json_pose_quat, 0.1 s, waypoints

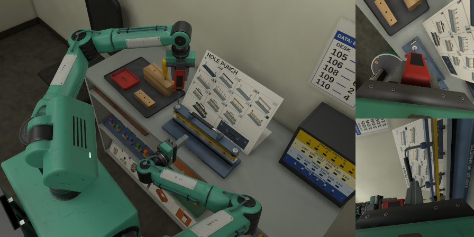R 523 92 163, 99 13 -1, -1 0 -100, 0. L 635 271 296, 1 0 -100, 78 -63 1, 42. Base. Camera 29 -411 1151, 42 47 -78, 77 -63 3
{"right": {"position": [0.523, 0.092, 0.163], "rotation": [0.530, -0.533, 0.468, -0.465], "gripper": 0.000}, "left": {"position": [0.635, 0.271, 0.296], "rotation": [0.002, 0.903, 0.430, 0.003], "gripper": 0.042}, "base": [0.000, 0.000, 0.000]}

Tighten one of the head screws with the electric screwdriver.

{"right": {"rotation": [0.529, -0.530, 0.468, -0.469]}, "left": {"position": [0.635, 0.270, 0.285], "rotation": [0.002, 0.904, 0.426, 0.004], "gripper": 0.032}}
